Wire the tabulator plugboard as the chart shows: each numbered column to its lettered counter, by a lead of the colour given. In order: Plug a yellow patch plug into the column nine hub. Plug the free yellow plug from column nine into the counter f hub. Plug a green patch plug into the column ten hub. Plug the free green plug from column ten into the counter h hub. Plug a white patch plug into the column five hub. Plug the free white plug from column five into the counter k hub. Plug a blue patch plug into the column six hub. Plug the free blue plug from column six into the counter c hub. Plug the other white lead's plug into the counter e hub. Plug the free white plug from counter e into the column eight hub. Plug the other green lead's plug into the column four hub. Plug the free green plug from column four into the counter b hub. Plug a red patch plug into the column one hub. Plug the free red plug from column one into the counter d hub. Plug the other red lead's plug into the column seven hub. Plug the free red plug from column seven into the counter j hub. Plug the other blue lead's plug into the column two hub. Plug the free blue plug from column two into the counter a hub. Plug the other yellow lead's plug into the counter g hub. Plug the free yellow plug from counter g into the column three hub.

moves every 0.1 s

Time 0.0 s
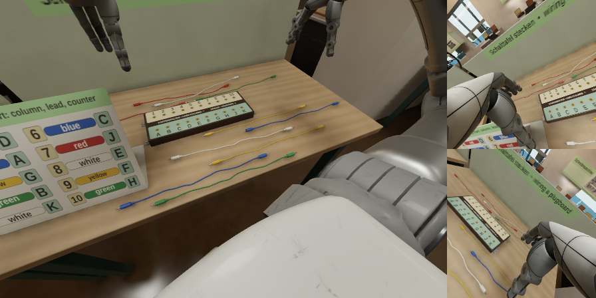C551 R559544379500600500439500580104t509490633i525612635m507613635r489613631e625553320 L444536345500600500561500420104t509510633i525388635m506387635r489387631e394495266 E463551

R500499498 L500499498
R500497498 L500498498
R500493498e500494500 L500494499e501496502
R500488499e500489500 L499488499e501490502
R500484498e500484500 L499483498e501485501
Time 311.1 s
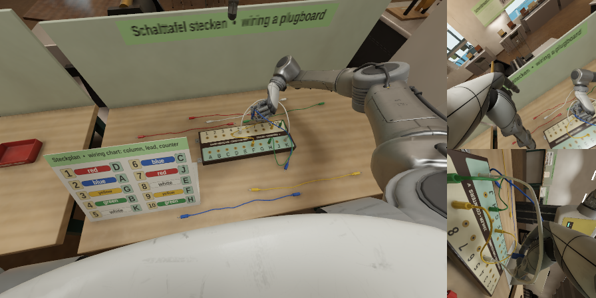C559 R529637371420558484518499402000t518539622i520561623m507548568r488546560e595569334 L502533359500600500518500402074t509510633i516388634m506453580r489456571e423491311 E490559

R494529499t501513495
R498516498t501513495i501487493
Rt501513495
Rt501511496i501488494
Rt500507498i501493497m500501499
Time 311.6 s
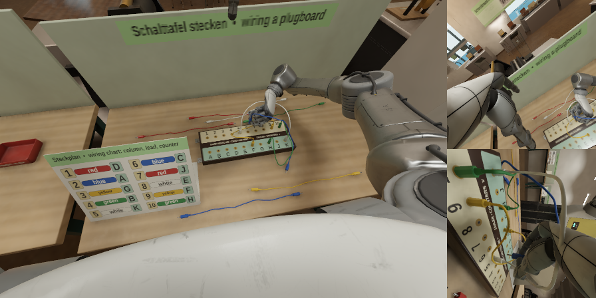C559 R528643372419557485518500402000t518539622i520561624m507548568r488546560e592575334 L502533359500600500518500402074t509510633i516388634m506453580r489456571e423491311 E490559

Rt500506498i501494497
hold
hold
R499499498
hold
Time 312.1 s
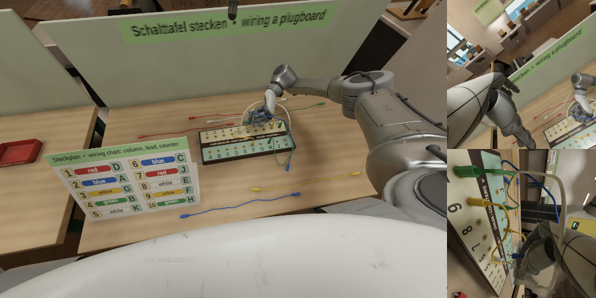C559 R528643372419557485518500402001t518538622i519562624m507549567r488546560e592575334 L502533359500600500518500402074t509510633i516388634m506453580r489456571e423491311 E490559

hold
hold
hold
hold
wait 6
R499500499500500499500
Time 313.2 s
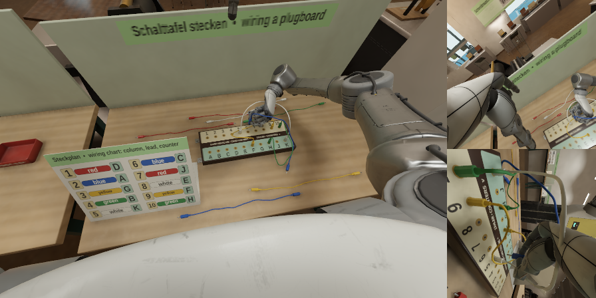C559 R528643371419557485518500402001t518538622i519562624m507549567r488546560e592575334 L502533359500600500518500402074t509510633i516388634m506453580r489456571e423491311 E490559

R499507499499500498500
R499513498498500498500
R499516498498500498500
R499515498499500498500
R499514498499500498500
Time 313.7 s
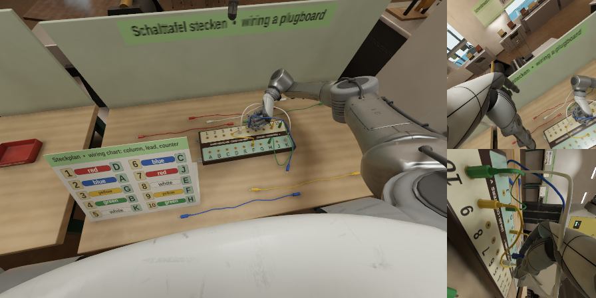C559 R528650371421559483518497402001t518538622i519562624m507549567r488546560e586580334 L502533359500600500518500402074t509510633i516388634m506453580r489456571e423491311 E490559

R500512498
R499509498
R499506498
R499505498
R500504498
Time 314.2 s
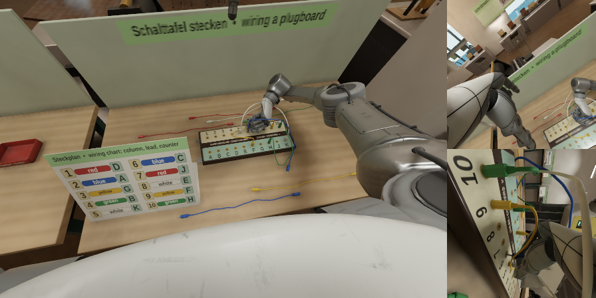C559 R528656372422560483518496402001t518538622i519562624m507549567r488546560e582584334 L502533359500600500518500402074t509510633i516388634m506453580r489456571e423491311 E490559

R500503498
R500502498
Rt500507498i501493497
R499500498500500499500t501509497i502491496
Rt501510497i502490496
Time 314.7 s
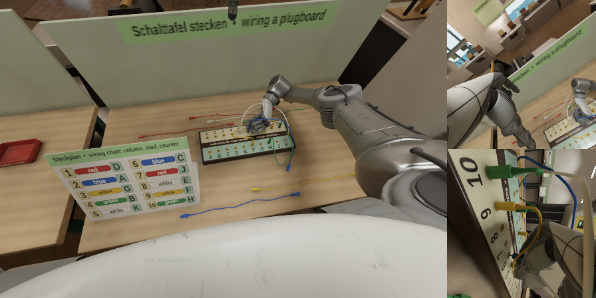C559 R529657372422560483518496402001t518538622i519562624m507549567r488546560e581585334 L502533359500600500518500402074t509510633i516388634m506453580r489456571e423491311 E490559

Rt501511496i502489495
Rt501512496i502488494
Rt501514495i502486493m500500501
R498500497t502521491i504480488r500500501
R498502497t502522491i504479488
